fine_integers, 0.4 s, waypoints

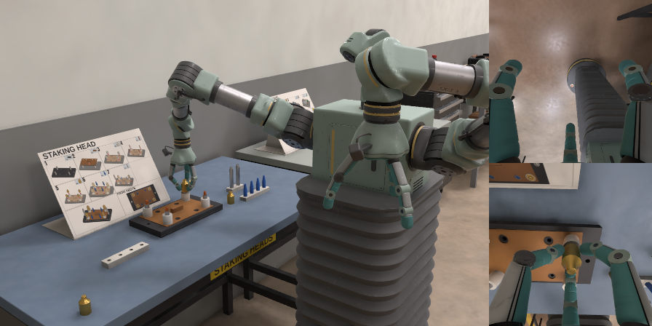R 77 -689 82, 1 0 -100, -88 47 -1, 26, tips 0 -19 147, 20 12 146, -17 10 147. L 486 229 366, 0 0 -100, 51 -86 0, 142, tips 0 82 147, 71 -41 147, -71 -41 147. Base. Camera 1261 570 698, -74 -61 -30, -63 78 -2
7735,-68948,8162,-16178,26877,-61,2575,0,-1891,14692,2048,1203,14627,-1725,1004,14662,48642,22913,36553,-30267,-8382,7,14210,0,8200,14657,7109,-4106,14653,-7108,-4103,14653,0,0,0

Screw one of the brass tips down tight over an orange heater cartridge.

7637,-68961,8086,-4537,31064,-38,546,0,-140,13677,-267,-76,13316,606,-408,13120,48635,22900,36556,-30276,-8385,-8,14210,0,8202,14656,7109,-4106,14652,-7110,-4104,14653,4,-1,-1
